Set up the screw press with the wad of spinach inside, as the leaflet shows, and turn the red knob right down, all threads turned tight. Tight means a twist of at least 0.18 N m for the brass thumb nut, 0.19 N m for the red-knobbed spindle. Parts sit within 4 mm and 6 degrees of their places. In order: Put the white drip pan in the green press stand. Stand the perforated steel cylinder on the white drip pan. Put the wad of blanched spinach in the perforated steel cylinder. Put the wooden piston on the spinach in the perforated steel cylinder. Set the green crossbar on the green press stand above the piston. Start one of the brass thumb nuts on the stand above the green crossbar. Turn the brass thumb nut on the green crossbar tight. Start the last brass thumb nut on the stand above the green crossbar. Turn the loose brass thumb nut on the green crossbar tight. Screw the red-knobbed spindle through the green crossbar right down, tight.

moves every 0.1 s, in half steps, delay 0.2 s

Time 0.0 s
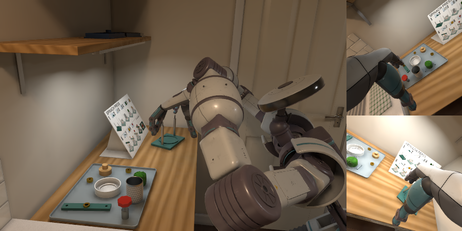C518 R524608592500600500402500522119t521486652i530630654m506630655e614603669 L503592478501600500598499478119t521514652i530370654m506370654e537583367

hold
R500498500 L500496500
R500490500e493502500 L500490500e491504506
R500480500e488500497 L503480499e483504511
R500472500e488492497 L501472498e483498511
R501464498e491482496 L500464500e486486510
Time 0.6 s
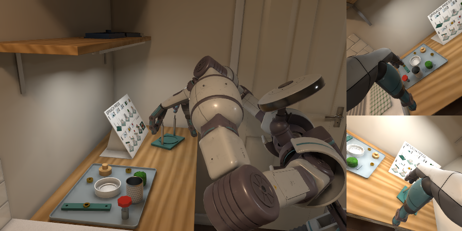C518 R524605592500600500402500522119t521486652i530630654m506630655e613603668 L504589478501600500598499478119t521514652i530370654m506370654e535584368

R503456499e491474496 L502458501e488478511
R503448499e489468495 L502450501e488472514
R500446500e487468494 L500446500e488472514
R498452499502500501500e489468495 L500450500499500502500e491472511
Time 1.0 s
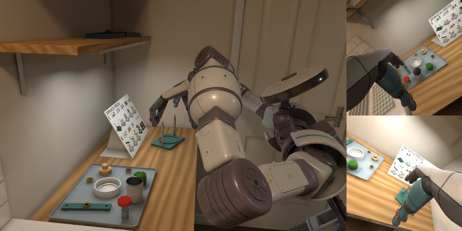C518 R524596592499600500402500522119t521486652i530630654m506630655e611598667 L504580478501600500598499478119t521514652i530370654m506370654e533580371

R498456499e493468496 L500454500e494468508
R500458500e498466496 L500460500e497470505
R502458501e499466497 L500458500e497470505
R502456501e499464497 L500456500e498466503
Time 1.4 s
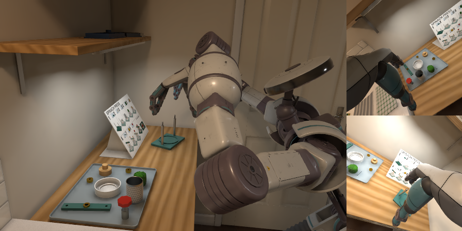C518 R524586592499600500402499522119t521486652i530630654m506630655e609590666 L504570478500600500598500478119t521514652i530370654m506370654e531573373

R500454500e498462496 L500454500e499464504
R500460500e499464497 L500462500e499468504
R501464498e499468497 L502462501e498472503
R500456500e501464496 L502456501502500501500e499466504
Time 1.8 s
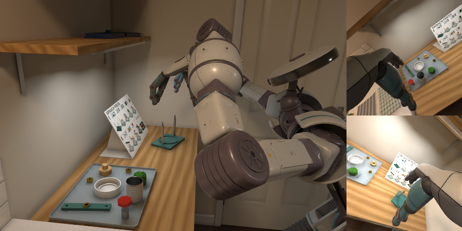C518 R524577592499600500402499522119t521486652i530630654m506630655e609583666 L504561478500600500598500478119t521514652i530370654m506370654e531566374

R500450500e502458497 L502452501e502460504
R501450498499500502500e505456496 L501452498e503458502
R501452498e507454497 L501450498e502458504
R502456501e508456496 L501454498e506458502
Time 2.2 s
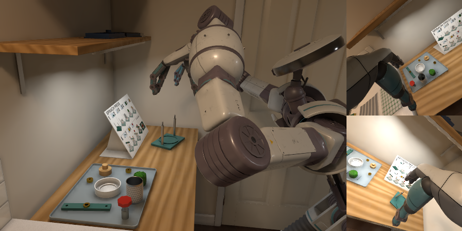C518 R524567592499600500402499522119t521486652i530630654m506630655e609574665 L504551478500600500598500478119t521514652i530370654m506370654e531558375

R502452501e508454496 L503452499e508456503
R500452500502500501500e508450496 L502452501499500502500e509456504
R501456498e508456496 L500458500e508462503
R503458499e509458494 L501460498e509462501
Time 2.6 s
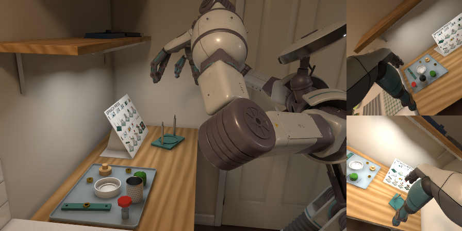C518 R524556592498600500402498522119t521486652i530630654m506630655e610564664 L504540478499600500598501478119t521514652i530370654m506370654e533548375

R502456501e513454494 L503454499e514458500
R500456500e516452494 L502456501e514458500
R500456500e517452492 L502456501e516460501
R500456500e518450491 L500456500e521458502
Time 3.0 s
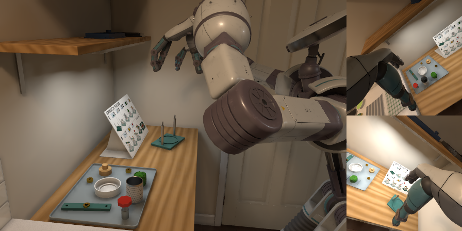C518 R525547592498600500402498522119t521486652i530630654m506630655e613554662 L505531478499600500598501478119t521514652i530370654m506370654e535540376

R500462500e521454490 L498462499e523462501
R497470501e524458489 L497470501e524468499
R497482501500500500500e521466490 L494480501501500498500e523478501
R496492502499500497500e513482492 L494492501e513492506
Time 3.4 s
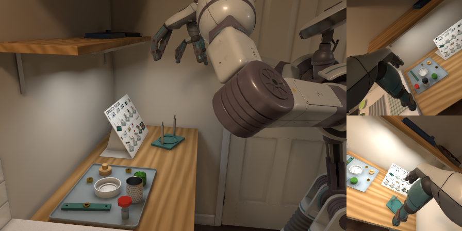C518 R524539592498600500402498522119t521486652i530630654m506630655e617544660 L505523478499600500598501478119t521514652i530370654m506370654e539532376

R494502501 L492504502499500497500e499508509
R493508503 L492506502e492512509
R494502501500500500500
hold
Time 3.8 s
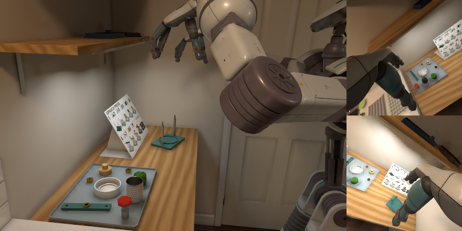C518 R524540592500600500402500522119t521486652i530630654m506630655e618543659 L503524478502600500598498478119t521514652i530370654m506370654e540532378

hold
hold
L503498499
R500498500499500502500
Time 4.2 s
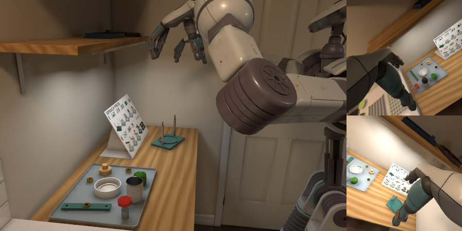C518 R523539592500600500402500522119t521486652i530630654m506630655e618543659 L503523478501600500598499478119t521514652i530370654m506370654e540532378

R498500496497500501500
R496500492494500501500
R496500488493500503500
R497502486491500503500
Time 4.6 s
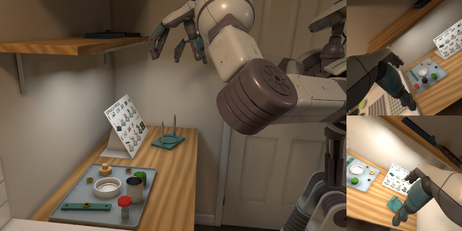C518 R523539591499600498402500522119t521486652i530630654m506630655e618543659 L503523479501600500598499478119t521514652i530370654m506370654e540532378

R495504482489500502500
R493506481488502504500
R491506477485502504500e497520498
R491506474483500503500
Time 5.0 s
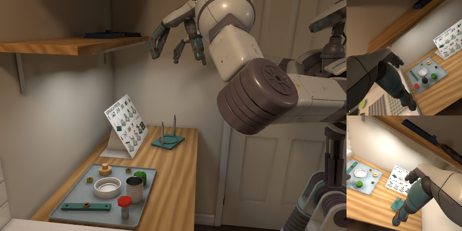C518 R522540587497600491402500522119t521486652i530630654m506630655e618545659 L503523478501600500598499478119t521514652i530370654m506370654e540532378

R490506472481500504500
R491508470478502504500
R491506467476502503500
R492504466475502505500e497528498
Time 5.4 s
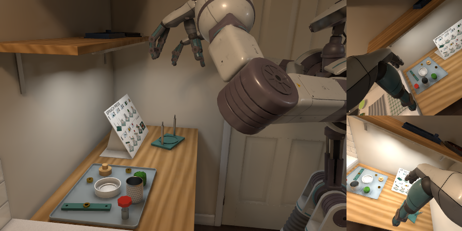C518 R519542581495597477403500523119t521486652i530630654m506630655e617549659 L503523478501600500598499478119t521514652i530370654m506370654e540532378

R491506463473502504500e498534499
R491506463469502503500e501534498
R491500460467504502500e503532499
R492500461466504501500e504534498
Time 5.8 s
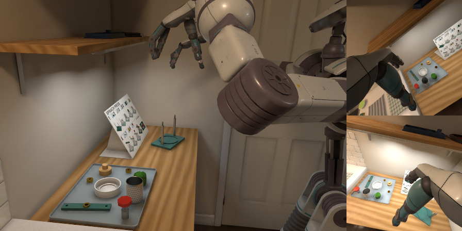C518 R517543572492591458403503524119t521486652i530630654m506630655e617555658 L503523478501600500598499478119t521514652i530370654m506370654e540532378

R495500461463504502500e505536496
R495500461461504501500e507538497
R497504462461504498500e507540497
R498506463460504495500e508542496
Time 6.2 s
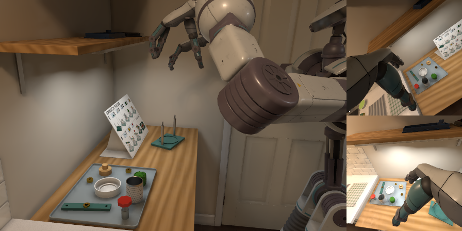C518 R516542563490577437404509526119t521486652i530630654m506630655e618563658 L503523478501600500598499478119t521514652i530370654m506370654e541532378

R500510464460502492500
R504514465459502489500
R505520467458502487500
R506520470458502487500
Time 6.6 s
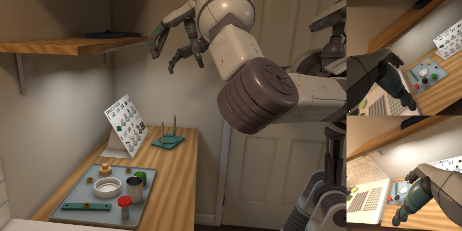C518 R516543554493556417405522523119t521486652i530630654m506630655e619572657 L503523478501600500598499478119t521514652i530370654m506370654e541532378

R506520470458502484500
R506520473457504481500
R506520477456504480500
R507518483456506480500e526554491
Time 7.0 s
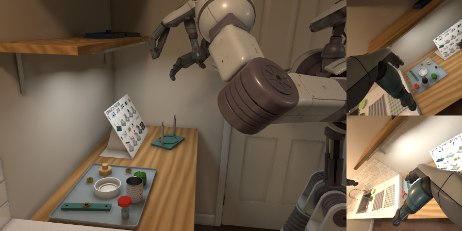C518 R518546547496529404409539515119t521486652i530630654m506630655e623581656 L503523478501600500598499478119t521514652i530370654m506370654e541532378

R507516486454506479500e527554489
R507514490452506478500
R504514493451506477500
R503514499452506475500
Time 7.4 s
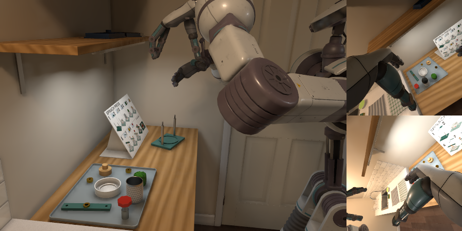C518 R519548544494496400417556503119t521486652i530630654m506630655e629591654 L503523478501600500598499478119t521514652i530370654m506370654e541532378

R502514501448506473500
R501508506446506473500
R500506507442506471500
R497502515437506468500
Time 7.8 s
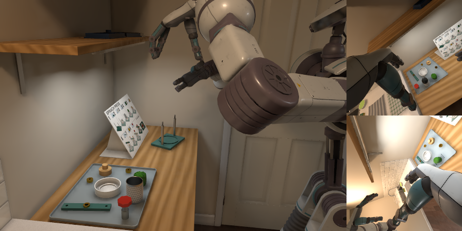C518 R519549545485462409429569482119t521486652i530630654m506630655e636602651 L503523478501600500598499478119t521514652i530370654m506370654e541532378

R494502523433506467500
R493508532433506467500
R491516539433506467500
R489524548431506466500
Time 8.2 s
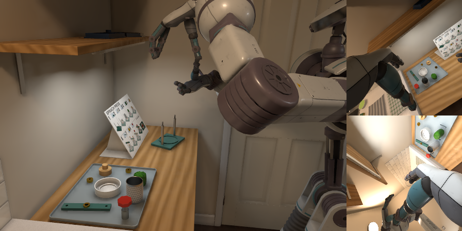C518 R517548551468430436445568452119t521486652i530630654m506630655e644614645 L503523478501600500598499478119t521514652i530370654m506370654e541532378

R488532557431506466500
R489542563432508464500
R492554567432510464500
R494566570432510464500
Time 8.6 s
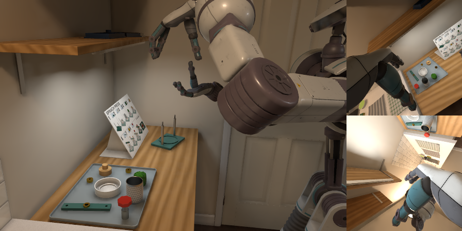C518 R514554564446419477458550424119t521486652i530630654m506630655e653626637 L503523478501600500598499478119t521514652i530370654m506370654e541532378

R497578573432512464500
R502586573432512464500
R508596570434514466500
R514604569436514467500
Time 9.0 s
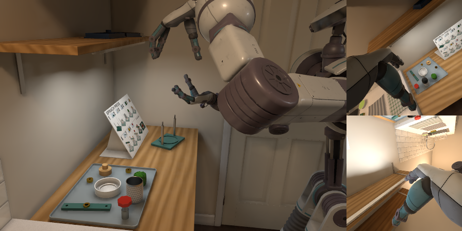C518 R512571582426435519461519410119t521486652i530630654m506630655e666636628 L503523478501600500598499478119t521514652i530370654m506370654e541532378

R523610566436516467500
R530616563437518468500
R537620556439518469500
R545622552441518470500
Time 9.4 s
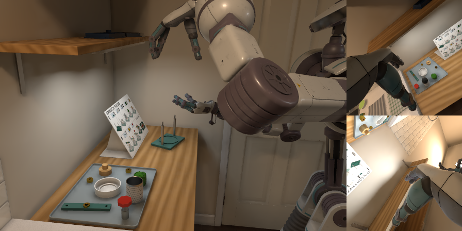C518 R516596598418472550452487413119t521486652i530630654m506630655e681642618 L503523478501600500598499478119t521514652i530370654m506370654e541532378

R553624547443520469500
R560624540443522469500
R566622534445522471500
R570620528448522473500
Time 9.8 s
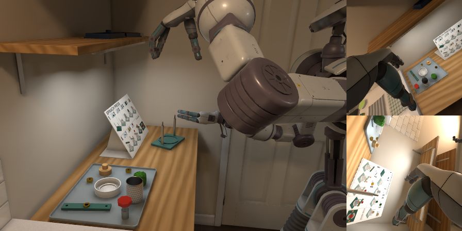C518 R528624609424514564436465431119t521486652i530630654m506630655e696645608 L503523478501600500598499478119t521514652i530370654m506370654e541532378

R577616522450522474500
R581610516453524473500
R584604511455524474500
R588598506456524476500
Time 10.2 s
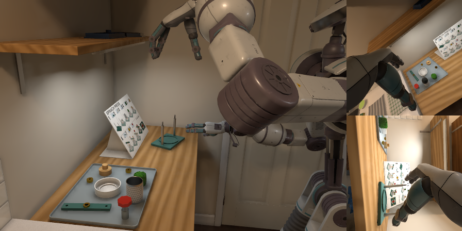C518 R544650614441551562420459457119t521486652i530630654m506630655e710644599 L503523478501600500598499478119t521514652i530370654m506370654e541532378

R590590502459524475500
R589584497462524477500
R587578496464524478500
R588572491467522478500
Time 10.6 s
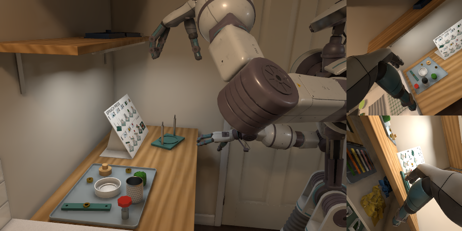C518 R564671614461577551408464484119t521486652i530630654m506630655e722642590 L503523478501600500598499478119t521514652i530370654m506370654e541532378

R586562490470522480500e546478475
R583558488472522481500e543478476
R580552488473520482500e537480474
R575544488476518482500
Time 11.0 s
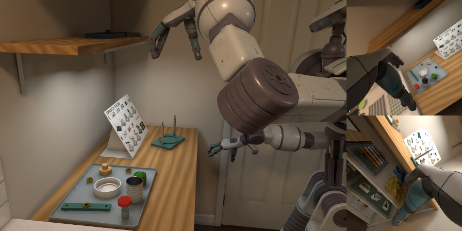C518 R583686611480591535403477507119t521486652i530630654m506630655e733637583 L503523478501600500598499478119t521514652i530370654m506370654e540532378

R573542484478518483500
R565532486479518484500
R562528486481516485500
R556526485484514487500
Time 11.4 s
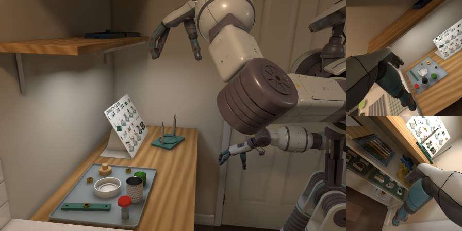C518 R599695608495598521403491522119t521486652i530630654m506630655e740633578 L503523478501600500598499478119t521514652i530370654m506370654e540532378

R550522486486512488500
R544516488487512491500e517484492
R539514492488510492500
R532512492491508492500
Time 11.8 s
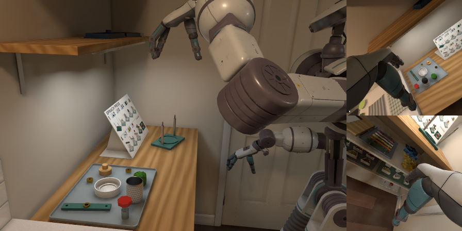C518 R611699604505599510405501532119t521486652i530630654m506630655e745630574 L503523478501600500598499478119t521514652i530370654m506370654e540532378

R526510493494506494500
R519506493496504495500
R512504496497502498500
R504502498498502499500
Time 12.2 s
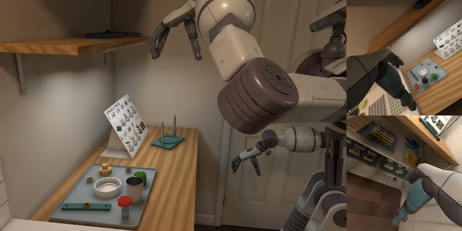C518 R617702603509599505407507536119t521486652i530630654m506630655e747628572 L503523478501600500598499478119t521514652i530370654m506370654e540532378

hold
R500500500
hold
hold
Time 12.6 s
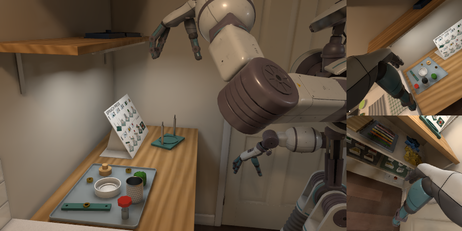C518 R618702602510599504407508537119t521486652i530630654m506630655e747628572 L503523478501600500598499478119t521514652i530370654m506370654e541532378

B500499500
B502496501
B504491503
B506486506
B508480508
B510475509
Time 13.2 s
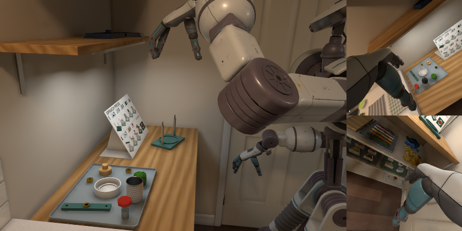C518 R617702604510599504407508536119t521486652i530630654m506630655e746628576 L503523479501600500598499479119t521514652i530370654m506370654e541532380

B512471510
B513469511
L499500502 B515466512
B515464513
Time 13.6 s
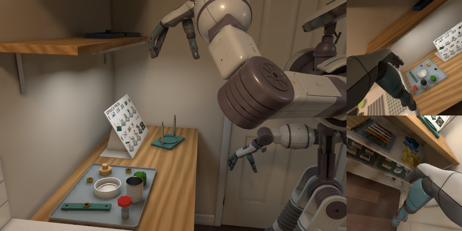C518 R612702615510599504406508534119t521486652i530630654m506630655e742628591 L501523487501600500598499481119t521514652i530370654m506370654e542532389

B516463514
B516463514
B516463513
B515465513
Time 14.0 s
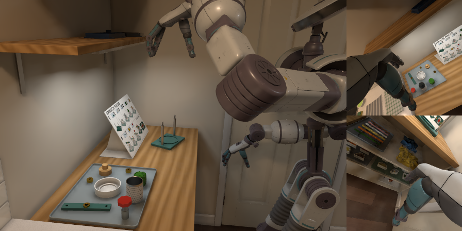C518 R604702630510599504405508530119t521486652i530630654m506630655e734628611 L499523498501600500599499485119t521514652i530370654m506370654e543532402

B514467512
B513470511
B511473510
B509477509
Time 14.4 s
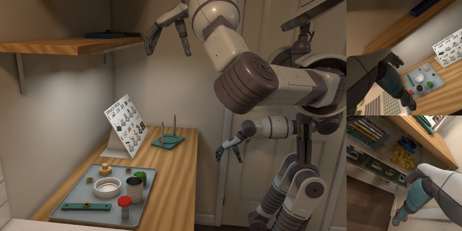C518 R596702644510599505404508527119t521486652i530630654m506630655e727628630 L495523508501600500599499489119t521514652i530370654m506370654e544532413

B507482507
B505488504
R499498497500500500500 B503493502
hold
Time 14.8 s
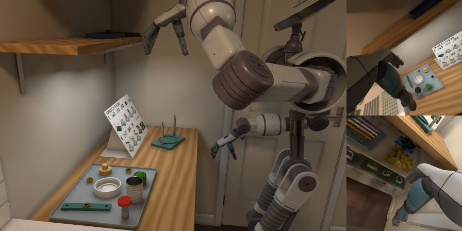C518 R591702652509599505403508524119t521486652i530630654m506630655e723628640 L494523514501600500600499491119t521514652i530370654m506370654e544532419

hold
hold
hold
hold
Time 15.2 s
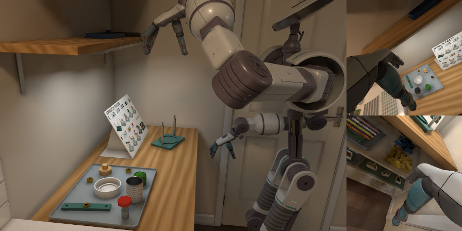C518 R590702653509599505403508524119t521486652i530630654m506630655e723628641 L493523514501600500600499491119t521514652i530370654m506370654e544532420

hold
hold
hold
hold
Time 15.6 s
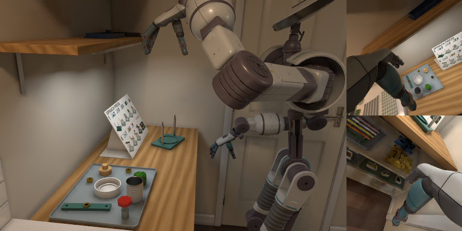C518 R590702653509599505403508524119t521486652i530630654m506630655e723628641 L493523515501600500600499491119t521514652i530370654m506370654e544532420

L494512498e509494489
L484526499e521488480
L476546496e529488471
L470562494e528502473
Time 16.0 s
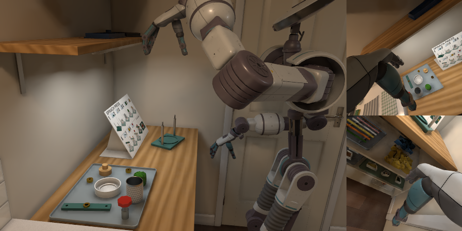C518 R590702653509599505403508524119t521486652i530630654m506630655e723628641 L492525514501600500600499491119t521514652i530370654m506370654e546531418

L460586492500502500500e517530478
L454596493e506556484
L448610492e503568488
L443616491e506564487
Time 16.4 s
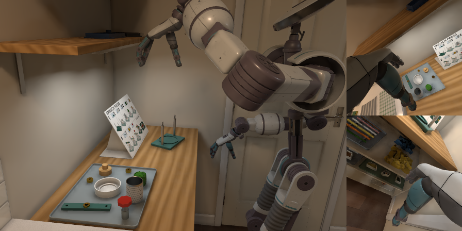C518 R590702653509599505403508524119t521486652i530630654m506630654e723628641 L486539513501600499600499491119t521514652i530370654m506370654e549536414

L443616491501502503500e511556488
L445620492e508554491
L445618492e509552494
L443618491e507550497
